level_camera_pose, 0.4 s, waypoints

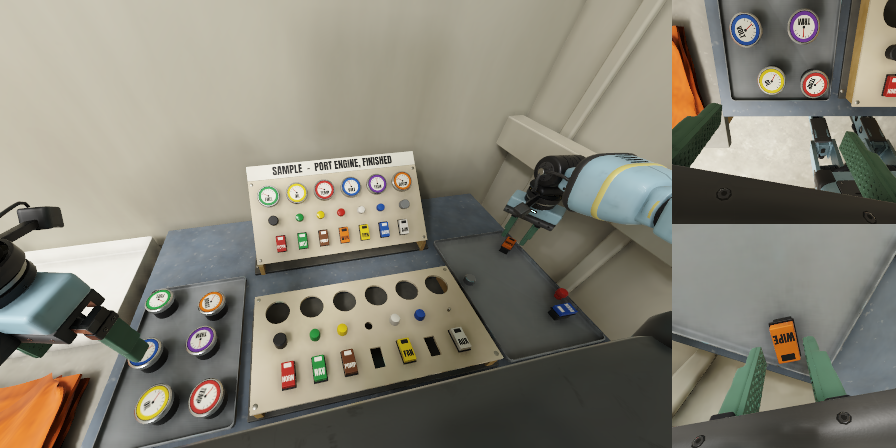R 497 508 482, 0 100 0, -70 0 71, 36. L -295 310 114, 1 100 -1, 100 -1 -4, 110. Base. Head -11 44. Camera 1431, 0 69 72, 100 0 0
R624627371500600500430500571036 L426578279501600499600499496110 B500500500 E500500

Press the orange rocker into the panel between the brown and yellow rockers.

R624628371500600500430500571036 B499500500
